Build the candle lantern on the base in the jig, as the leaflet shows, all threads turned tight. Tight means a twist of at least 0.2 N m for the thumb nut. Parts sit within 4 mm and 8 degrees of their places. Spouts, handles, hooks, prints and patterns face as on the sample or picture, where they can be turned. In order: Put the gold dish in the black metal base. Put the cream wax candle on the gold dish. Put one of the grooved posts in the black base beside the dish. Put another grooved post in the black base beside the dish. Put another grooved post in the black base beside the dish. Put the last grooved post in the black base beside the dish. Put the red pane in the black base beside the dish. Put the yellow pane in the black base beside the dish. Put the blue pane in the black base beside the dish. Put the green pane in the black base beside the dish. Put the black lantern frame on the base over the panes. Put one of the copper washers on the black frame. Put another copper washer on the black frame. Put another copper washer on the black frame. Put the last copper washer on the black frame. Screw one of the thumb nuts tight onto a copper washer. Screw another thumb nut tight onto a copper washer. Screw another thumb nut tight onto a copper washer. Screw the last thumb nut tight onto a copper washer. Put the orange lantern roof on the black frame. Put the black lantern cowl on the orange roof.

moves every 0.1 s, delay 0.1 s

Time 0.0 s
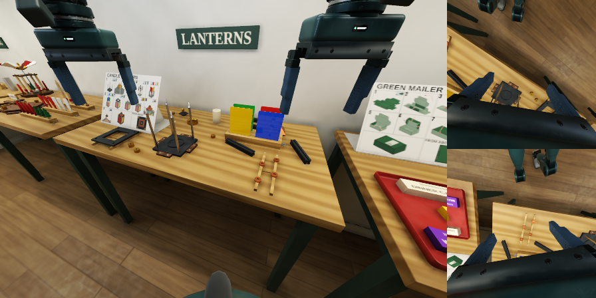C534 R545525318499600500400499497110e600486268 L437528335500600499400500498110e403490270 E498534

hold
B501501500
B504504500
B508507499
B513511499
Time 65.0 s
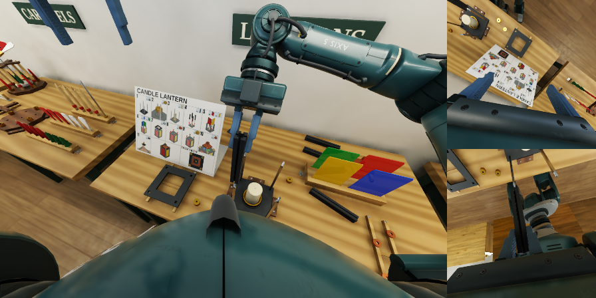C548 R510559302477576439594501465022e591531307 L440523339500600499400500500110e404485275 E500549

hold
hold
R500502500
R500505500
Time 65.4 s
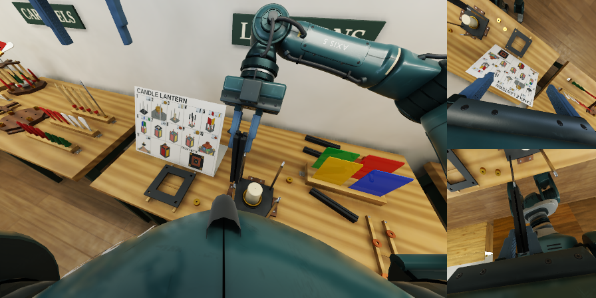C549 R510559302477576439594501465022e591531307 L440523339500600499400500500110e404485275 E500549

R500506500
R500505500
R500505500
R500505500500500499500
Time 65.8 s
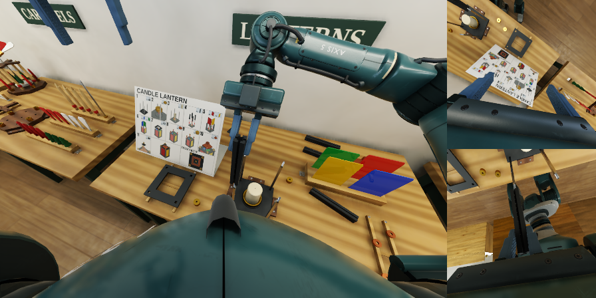C549 R510562302477576439594501465022e591533307 L440523339500600499400500500110e404485275 E500549

R500505500
R500504500
R500504500
R500504500
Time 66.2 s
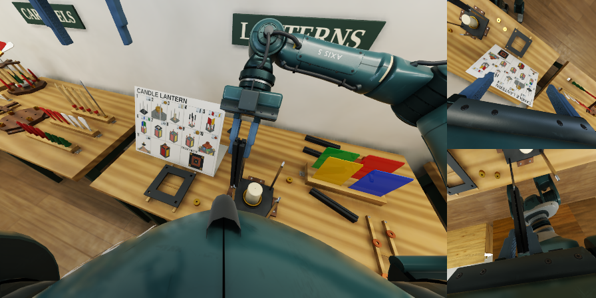C549 R510564302478576439594500465022e591533307 L440523339500600499400500500110e404485275 E500549

R500504500
R500504500
R501504500
R501504500
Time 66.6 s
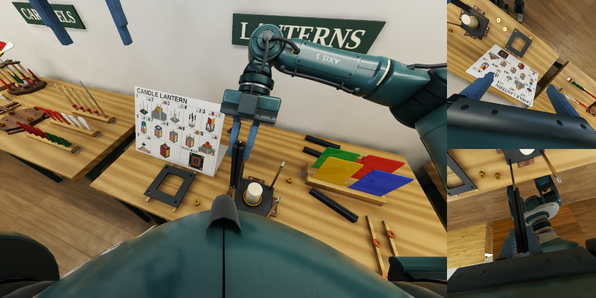C549 R510566302478576439594500465022e591534307 L440523339500600499400500500110e404485275 E500549

hold
hold
hold
R500511500
R500522500
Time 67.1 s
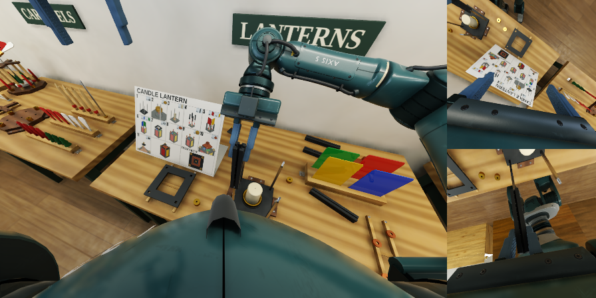C549 R510567302478576439594500465022e591535307 L440523339500600499400500500110e404485275 E500549

R500528500
R500531500
R500532500
R500531500
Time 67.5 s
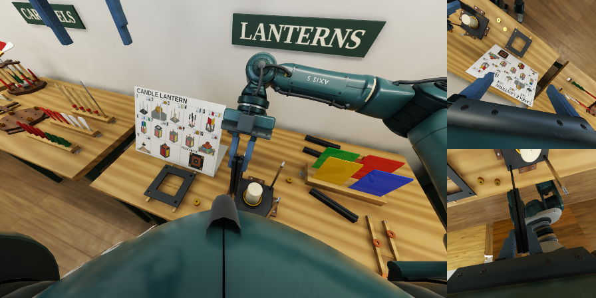C549 R510578302478576439594500465022e592541307 L440523339500600499400500500110e404485275 E500549

R500531500
R500532500
R500532500
R500531501
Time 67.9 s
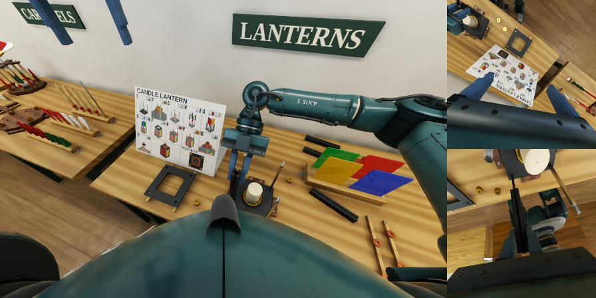C549 R511593302478576439594500466022e592547307 L440523339500600499400500500110e404485275 E500549

R500531501
R500530501
R500523501
R500514501499500501500
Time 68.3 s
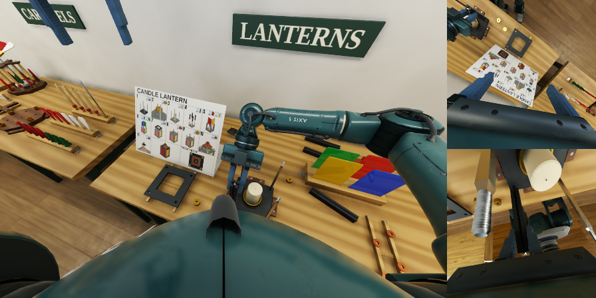C548 R511605302478576439594499466022e590554306 L440523339500600499400500500110e404485275 E500549

R500506501
hold
hold
R500500501499500500518
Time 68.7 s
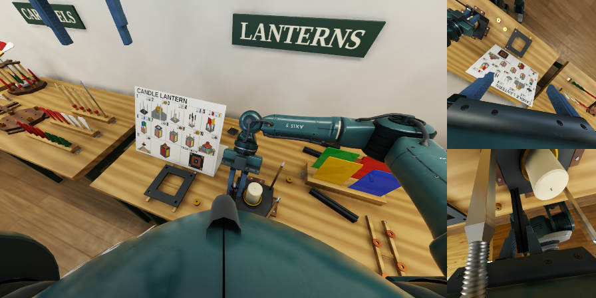C548 R511610302478576439594500466022e590556306 L440523339500600499400500500110e404485275 E500549

hold
hold
hold
R500499499
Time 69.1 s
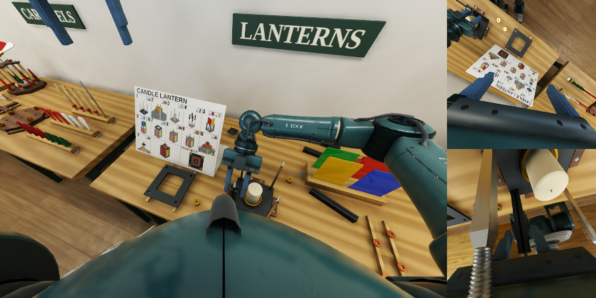C549 R511611302478576439594499466040e590556306 L440523339500600499400500500110e404485275 E500549

hold
hold
hold
R501495504500500500503
R503489509
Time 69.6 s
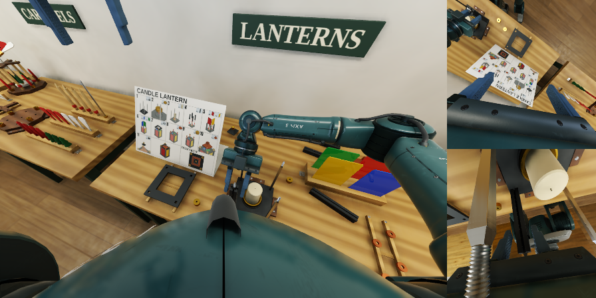C549 R511610302478576439594499466040e590556306 L440523339500600499400500500110e404485275 E500549

R506479517
R510472522
R521471520
R533474514
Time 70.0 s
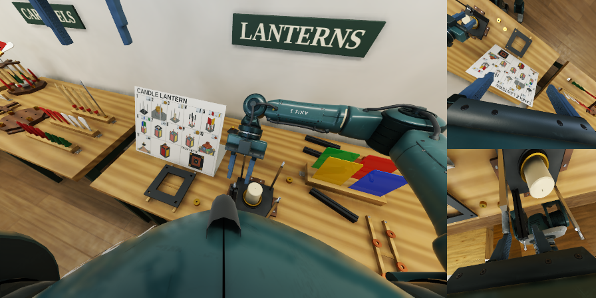C549 R514600309478576439594499466043e591552306 L440523339500600499400500500110e404485275 E500549

R546479506
R555484498
R559488494
R559490493
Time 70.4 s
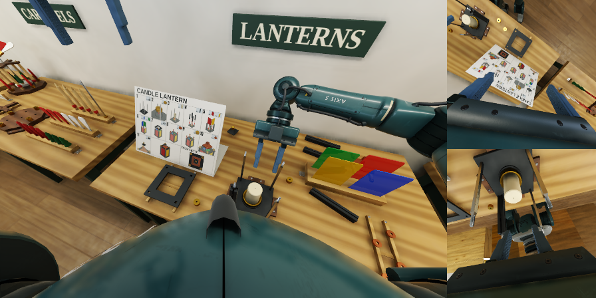C549 R536592311478576439594500465043e604546300 L440523339500600499400500500110e404485275 E500549

R559490492
R559490492e531490467
R560490491e527490467
R560491489e524493466
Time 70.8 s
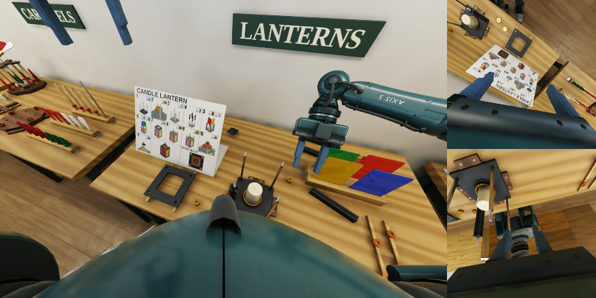C549 R562587308478576439594500465043e620543285 L440523339500600499400500500110e404485275 E500549

R559493486
R557494482500501499500
R555496478503507498500
R553498475507515496500
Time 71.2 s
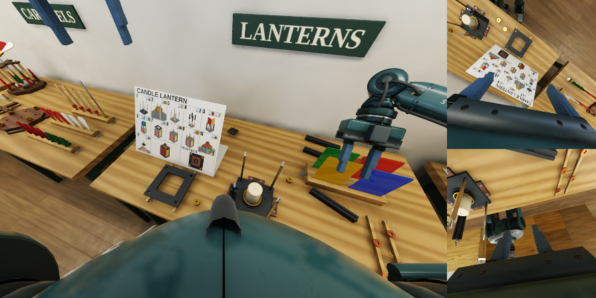C549 R587584300477576440593499463043e630540268 L440523339500600499400500500110e404485275 E500549

R550501473510522494500
R548502472511526492500
R549502471512530490500
R550502471512533487500e494498426
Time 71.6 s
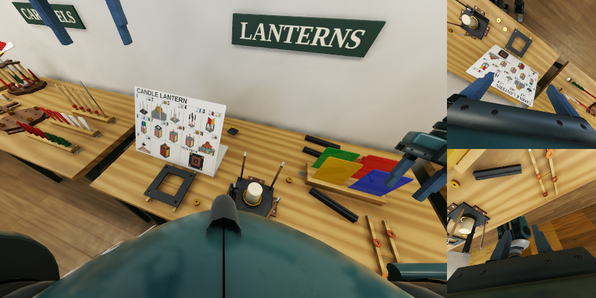C549 R610584288467587463574499433043e637538239 L440523339500600499400500500110e404485275 E500549

R551502471510536484500e487501432
R552502470508538483500e482502439
R551501469506538481500e479500446
R549500467504539480500e479499457
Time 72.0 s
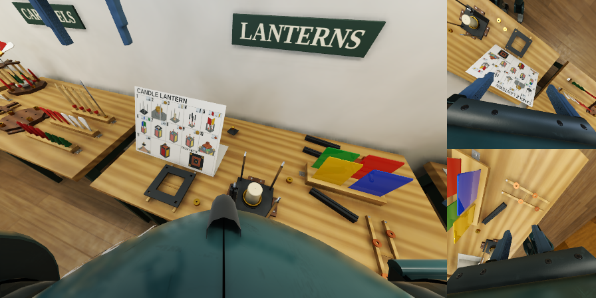C549 R633585274478597493527499404043e632538209 L440523339500600499400500500110e404485275 E500549

R547497465500539479500e480496465
R544495461497539479500e481494470
R539493456494538480500e483492476
R536490452492538482500
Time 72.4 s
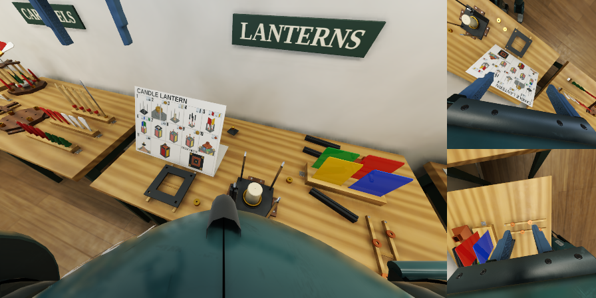C549 R650584260504600498475499403043e623537192 L440523339500600499400500500110e404485275 E500549

R531488448489539483500
R527487444486539485500e491472494
R524485442484538487500e493464500
R522484441483537490500e496459508
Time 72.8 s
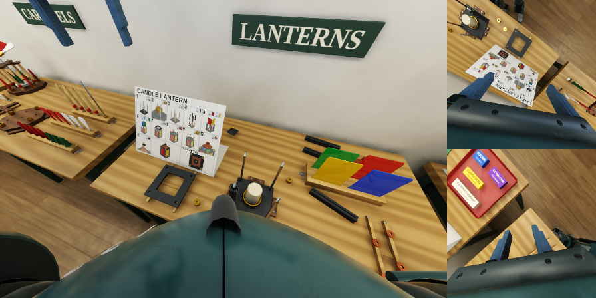C549 R664579237522594474425499434043e617529186 L440524339500600499400500500110e404485275 E500549

R521483441483535493500e499458515
R521483441483532495500e502462521
R520484443485529497500e505472523
R518485447487525499500e508482524
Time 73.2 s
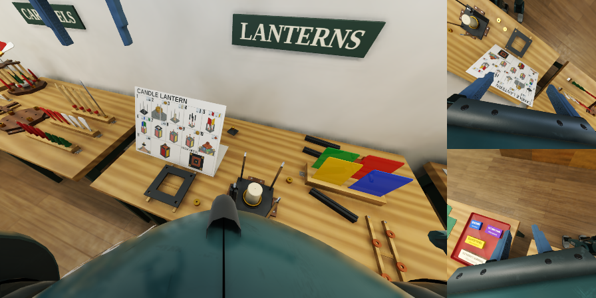C549 R675570207507579439401499488043e617511191 L440523339500600500400500500110e404485275 E500549

R514488457490518500500e508492518
R510492470494511501500e506496513
R505496484497505501500e503497508
R502499496499501500500
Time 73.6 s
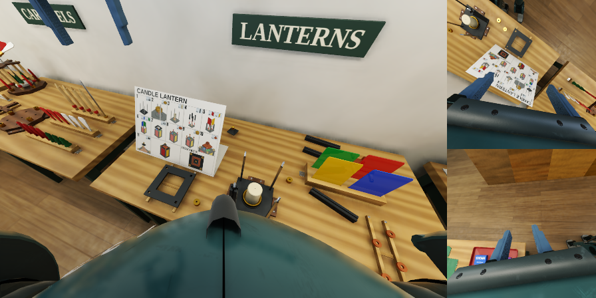C549 R680565191491571430401500512043e620506200 L440523339500600499400500500110e404485275 E500549

hold
hold
B500500501
B499500507
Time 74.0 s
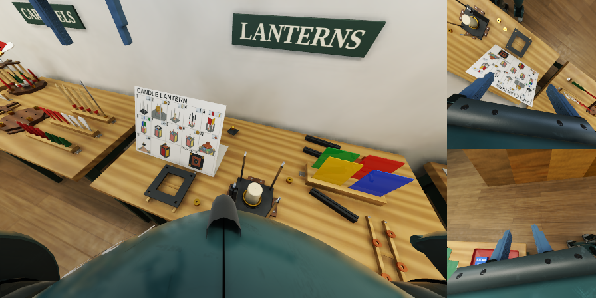C549 R681564190490570429401500513043e620506200 L440523339500600499400500500110e404485275 E500549

B496501519
B493502533
B491502546
B489502556
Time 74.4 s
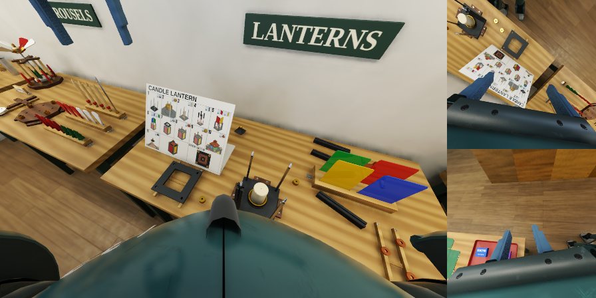C549 R681564190490570429401500513043e620506199 L440523339500600499400500500110e405485277 E500549

B487503564
B486503570
B485503573
B485503573
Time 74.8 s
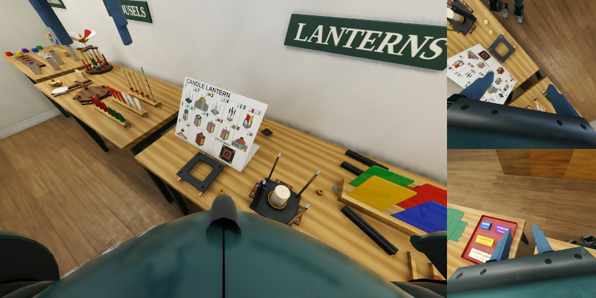C549 R681564190490570429401500513043e620506200 L440523339500600499400500500110e404485275 E500549

B486503570
B487502565
B489502557
B491502547
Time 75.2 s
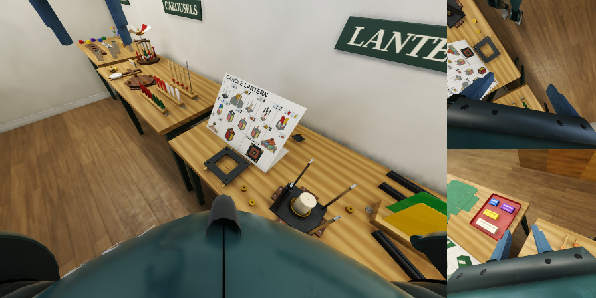C549 R681564190490570429401500513043e620506200 L440523339500600500400500500110e404485275 E500549

B493502536
B495501523
B498500510
B500499508
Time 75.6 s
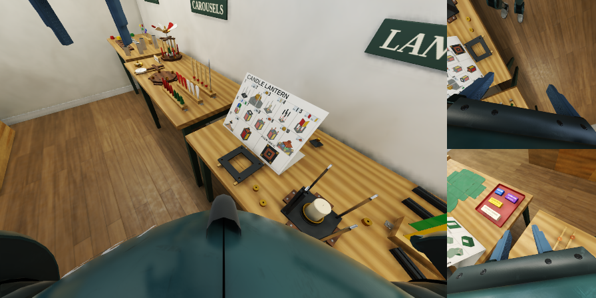C548 R681564190490570429401500513043e620506200 L440523339500600500400500500110e405485276 E500549

B500497518
B499495533
B499493546
B499492557
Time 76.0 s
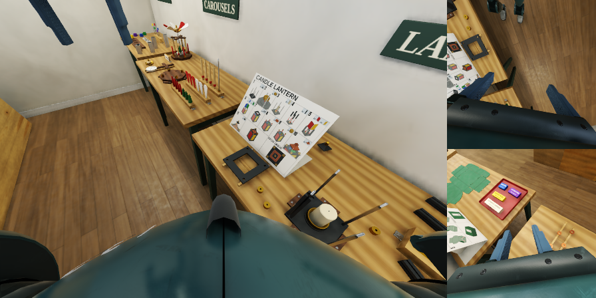C549 R681564190490570429401500513043e619506198 L440523339500600499400500500110e405485277 E500549

R500500500 B499491565
B499490570
B499489573
B499489573
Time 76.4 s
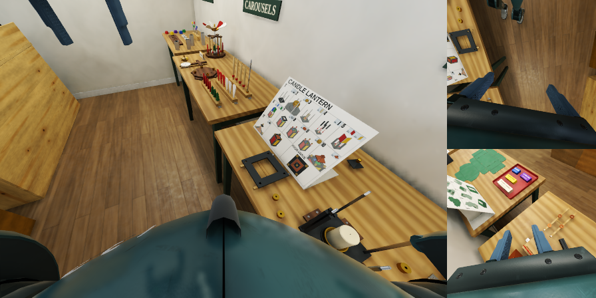C549 R681564190490570429401500513043e620506200 L440523339500600499400500500110e404485275 E500549

B499489570
B499490564
B499492555
B499494545
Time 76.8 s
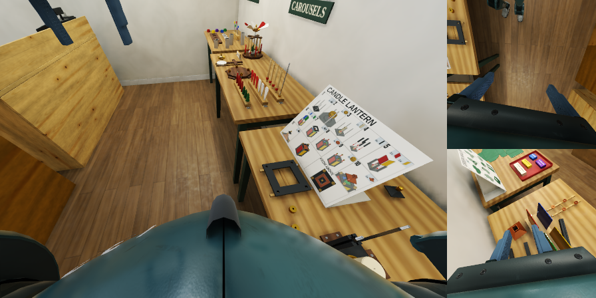C549 R681564190490570429401500513043e619506198 L440523339500600500400500500110e405485277 E500549

B499496533
B500497520
hold
hold
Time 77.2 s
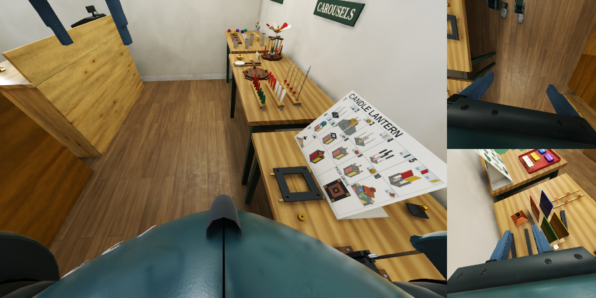C549 R681564190490570429401500513043e620506200 L440523339500600500400500500110e404485275 E500549

hold
hold
hold
hold
R500513500
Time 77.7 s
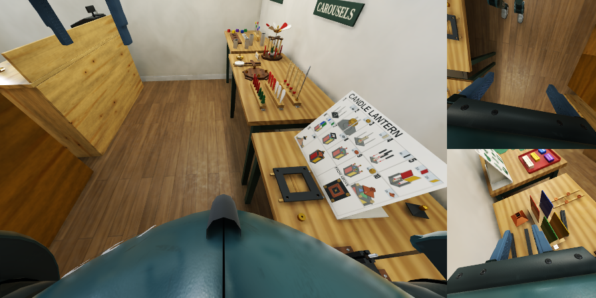C549 R681564190490570429401500513043e620506200 L440523339500600499400500500110e404485275 E500549

R500528500
R500543501
R499554501e512523503
R499560501e513526505
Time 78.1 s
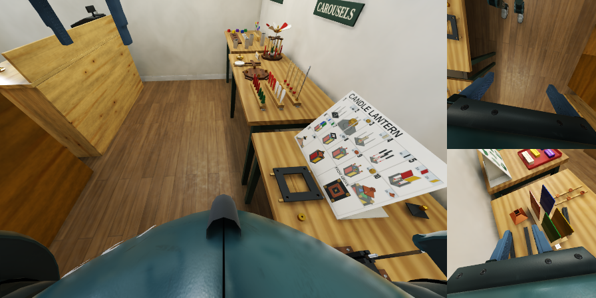C549 R681575190490570429401500513043e622510201 L440523339500600499400500500110e404485275 E500549

R500560501e514526510
R499560501e515529513
R499560501
R499559501
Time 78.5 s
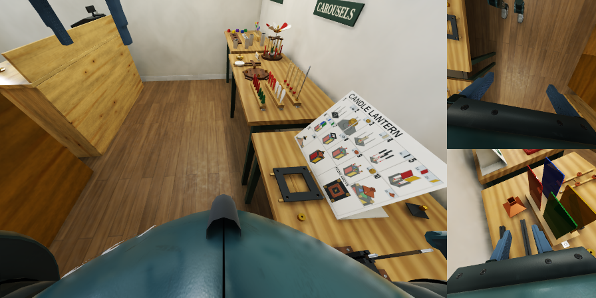C549 R680602190490570429401499513043e629522205 L440523339500600499400500500110e404485275 E500549

R498556501
R499545501e510526522
R500531500e507521516
R500516500
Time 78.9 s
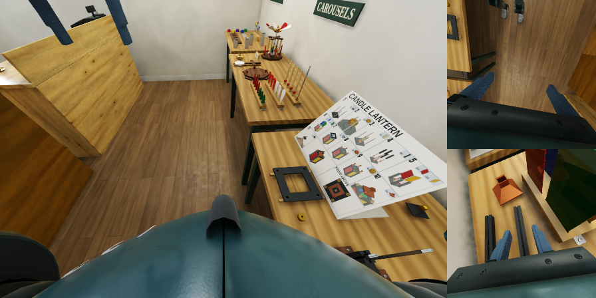C549 R680626191490570429401500513043e634535216 L440523339500600499400500500110e404485275 E500549

hold
R499500499500501500500
hold
hold
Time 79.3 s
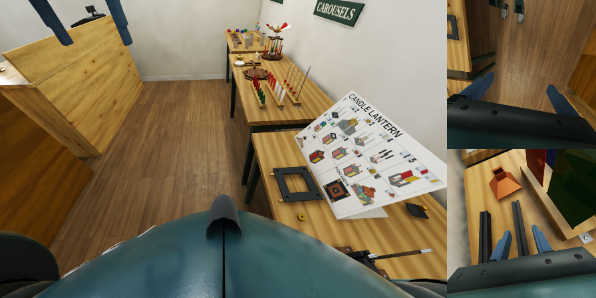C549 R680630191490570429401500513043e635538218 L440523339500600499400500500110e404485275 E500549

R500505499e502501509
R502509497e504503520
R504509497e505505529
R502511496
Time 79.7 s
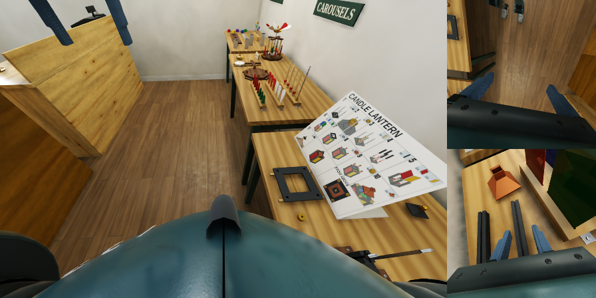C548 R680632190490570429401500514043e636538223 L440523339500600499400500500110e404485275 E500549

R500516496
R499519497
R499514499
hold
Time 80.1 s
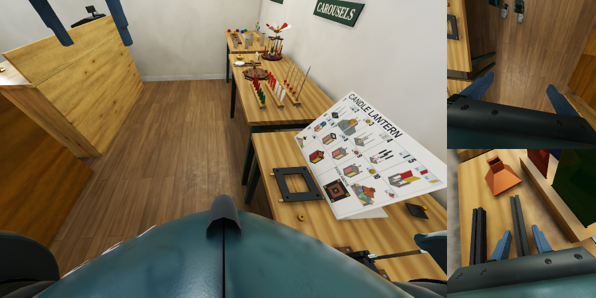C549 R681638189491570429401500513043e637544237 L440524339500600499400500500110e404485275 E500549

hold
hold
R499501500500500501460
R499501500500500501460
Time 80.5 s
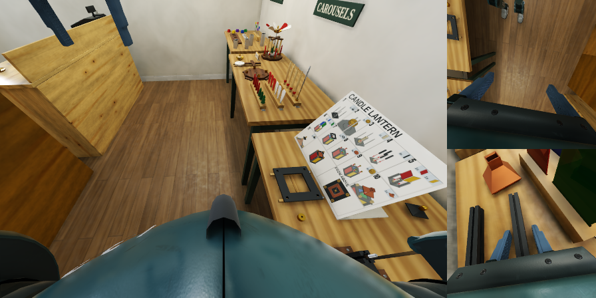C549 R681640189491570429401500513043e637546238 L440524339500600499400500500110e404485275 E500549

R499501500500500501460
hold
hold
hold
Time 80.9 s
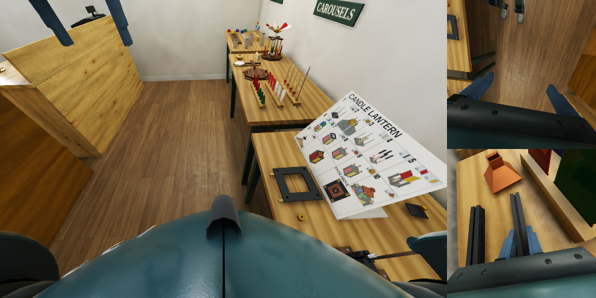C549 R682640189491570429401500512022e637546238 L440524339500600499400500500110e404485275 E500549

hold
hold
R497496500
R496489500501500501500
R497476502502498501500e500467468 Le501500500
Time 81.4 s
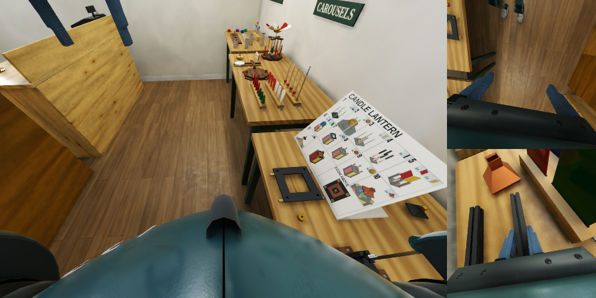C549 R680639189490570429401499512022e637545237 L440523339500600499400500500110e404485275 E500549

R498466507504495501500
R500455515509490500500
R499448523513486500500
R498444528515483501500
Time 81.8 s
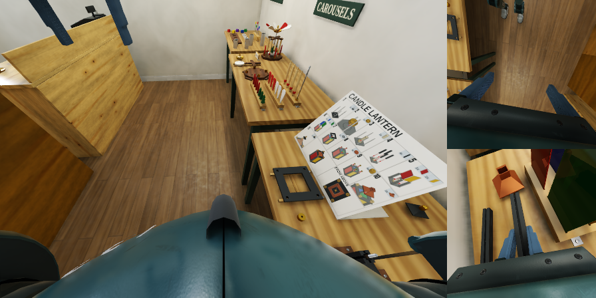C549 R680625192495575434400497504022e634527220 L440523339500600499400500500110e404485275 E500549

R497446530517481502500
R496447532519479504500
R495447532520478506500e465475462
R494447533521477508500e468487463
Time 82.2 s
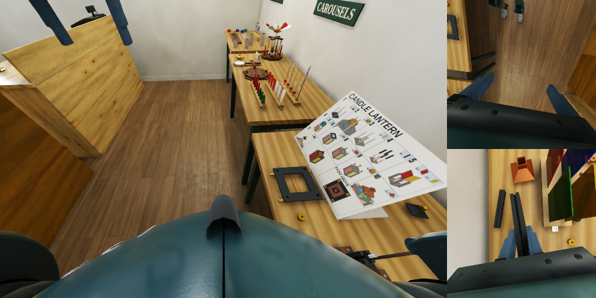C549 R679601205509589456403498475022e621505204 L440523339500600499400500500110e404485275 E500549

R492448534521475510500e475499467
R488450536520475512500e484508475
R483453538520475515500e493511485
R476460541518474517500e501510494
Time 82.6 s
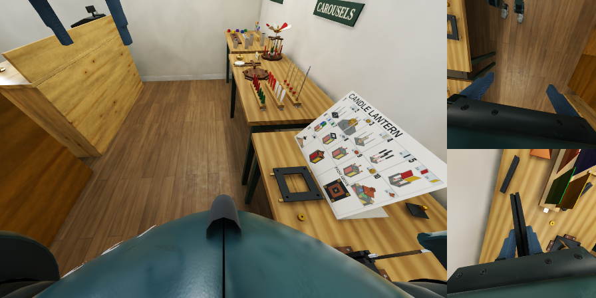C548 R674575222504600491422498438022e610503190 L440523339500600499400500500110e404485275 E500549

R469469544516475517500
R461480545514475519500
R455489545513475520500
R449496542511476521500
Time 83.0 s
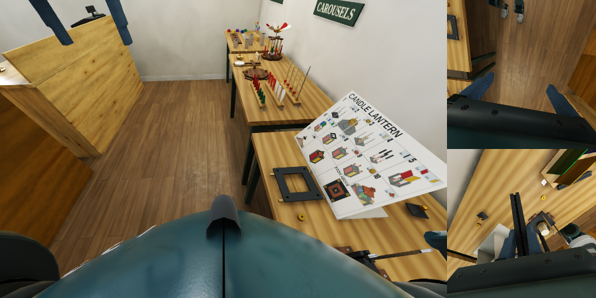C549 R659564240477597510451498413022e612507189 L440523339500600499400500500110e404485275 E500549

R445500538509477521500
R442502533507478521500
R439502527505480520500
R438503521503482518500
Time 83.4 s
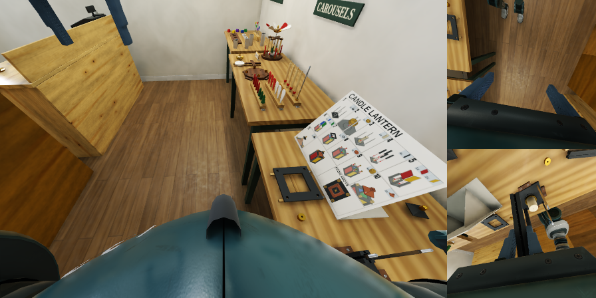C549 R635564256447585507484499401022e617511193 L440523339500600499400500500110e404485275 E500549

R439504517501484516500
R449504513501488512500
R462503509501492509500e506508505
R478502505500496506500
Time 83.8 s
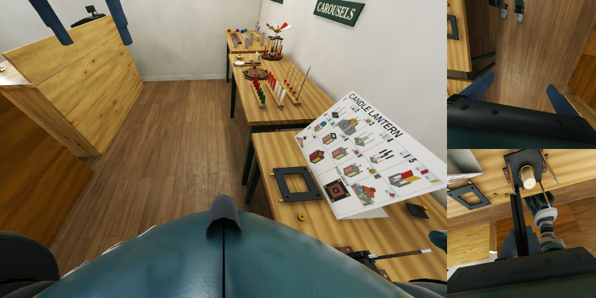C549 R612565262432573496506499400022e621514196 L440523339500600499400500500110e404485275 E500549

hold
R499500501
hold
hold
R500501500
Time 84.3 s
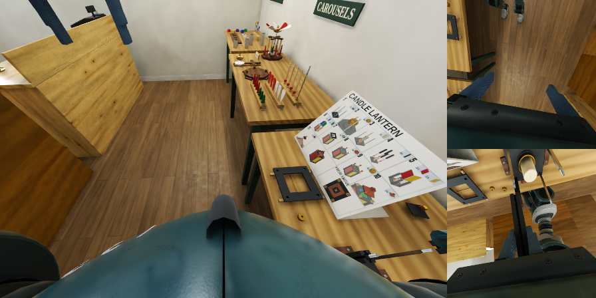C549 R608565263429570494508499400022e622515197 L440523339500600499400500500110e405485275 E500549

R501504500
R501505500500500499500
R502504499
R502504499
